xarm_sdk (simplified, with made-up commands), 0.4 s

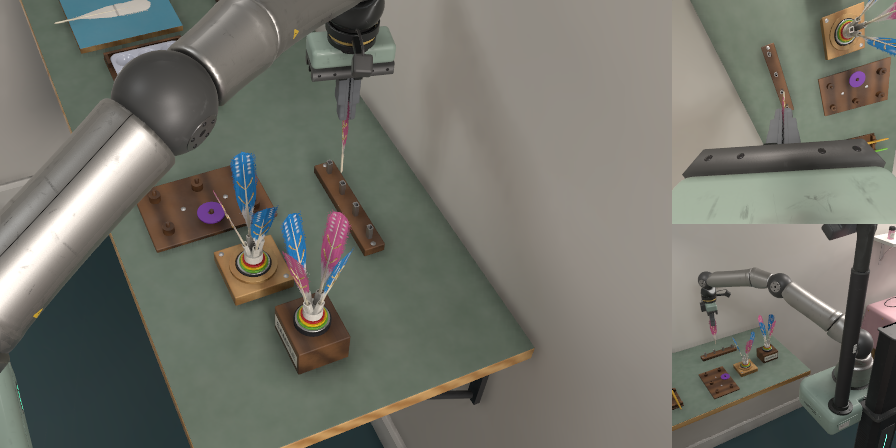R 652 351 1018, -1 -2 -100, -98 20 0, 1. Camera 222 -488 1873, 30 58 -76, 92 -40 5
arm.set_servo_cartesian([652.1, 351.1, 1018.3, 179.9, -1.5, -101.5])
arm.set_gripper_position(7)

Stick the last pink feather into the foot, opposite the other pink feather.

arm.set_servo_cartesian([623.9, 329.2, 1031.1, 182.7, -5.5, -142.1])
arm.set_gripper_position(0)
